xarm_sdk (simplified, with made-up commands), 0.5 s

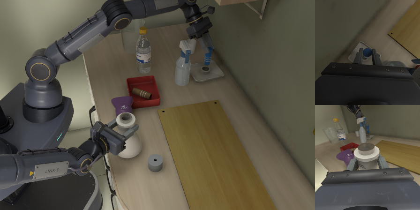R 460 100 120, 25 95 -17, 97 -25 0, 53. L 599 602 137, 59 -18 -79, -30 -95 0, 26. Base. Camera 801 -516 918, -25 66 -71, 93 37 2
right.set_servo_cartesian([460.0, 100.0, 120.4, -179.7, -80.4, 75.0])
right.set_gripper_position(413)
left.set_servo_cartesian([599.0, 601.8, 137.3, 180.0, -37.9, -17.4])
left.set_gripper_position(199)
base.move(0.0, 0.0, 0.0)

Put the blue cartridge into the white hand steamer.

right.set_servo_cartesian([460.2, 100.8, 120.5, -179.3, -80.5, 74.7])
right.set_gripper_position(338)
left.set_servo_cartesian([619.6, 519.7, 195.9, 179.9, -37.8, -28.7])
left.set_gripper_position(2)
base.move(0.0, 0.1, 0.0)
